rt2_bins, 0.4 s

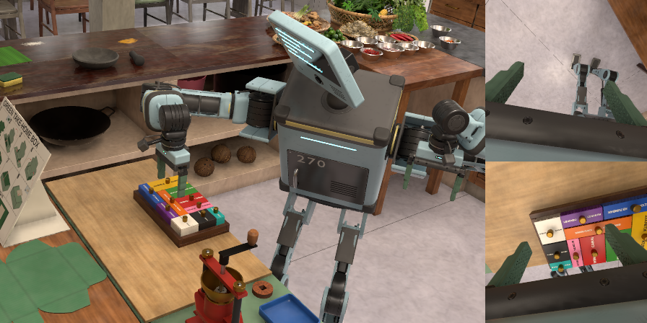R 460 -379 979, 0 -1 -100, -57 -82 1, 102. L 355 306 1104, 1 0 -100, 0 -100 0, 110. Base. Camera 1802 228 1875, -84 -25 -48, -33 94 9

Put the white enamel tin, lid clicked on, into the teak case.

0 127 124 148 128 128 128 0 128 128 128 128 128 128 0 128 128 128
